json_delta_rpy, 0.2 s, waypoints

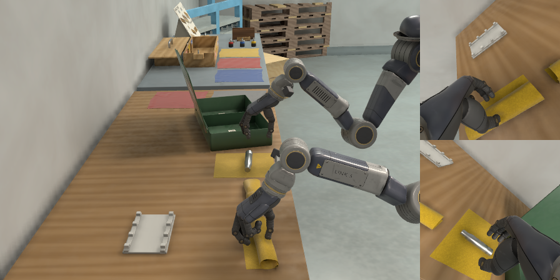R 575 -116 952, -1 0 -100, 100 0 -1, 50, tips 15 14 124, 21 79 126, 4 79 125, -12 80 122, -28 81 109. L 593 350 870, -14 -2 -99, -98 -10 14, 36, tips 15 -21 124, 24 -72 126, 6 -72 125, -10 -40 66, -22 -39 60. Base. Camera 621 1350 1542, 7 -92 -38, -100 -6 -4

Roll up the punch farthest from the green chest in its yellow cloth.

{"right": {"position": {"x": 0.0, "y": -0.7, "z": -0.1}, "rotation": {"roll": -0.4, "pitch": -0.2, "yaw": 0.1}, "thumb": {"thumb_x": 0.0, "thumb_y": 0.4, "thumb_z": 0.0}, "index": {"index_x": 0.0, "index_y": 0.1, "index_z": 0.0}, "middle": {"middle_x": 0.1, "middle_y": -0.4, "middle_z": 0.0}, "ring": {"ring_x": 0.0, "ring_y": 0.2, "ring_z": 0.0}, "little": {"little_x": 0.8, "little_y": 0.0, "little_z": -0.2}}, "left": {"position": {"x": 11.6, "y": 0.2, "z": 3.6}, "rotation": {"roll": 0.1, "pitch": 0.1, "yaw": 1.4}, "grip": 0.37, "thumb": {"thumb_x": 0.4, "thumb_y": -1.3, "thumb_z": -0.1}, "index": {"index_x": -0.1, "index_y": -0.6, "index_z": 0.1}, "middle": {"middle_x": 0.2, "middle_y": -1.3, "middle_z": 0.5}, "ring": {"ring_x": 0.0, "ring_y": 0.0, "ring_z": 0.2}, "little": {"little_x": 0.5, "little_y": -0.1, "little_z": -1.0}}, "base": {"forward": -0.2, "left": -0.2, "turn_left": 0.0}}
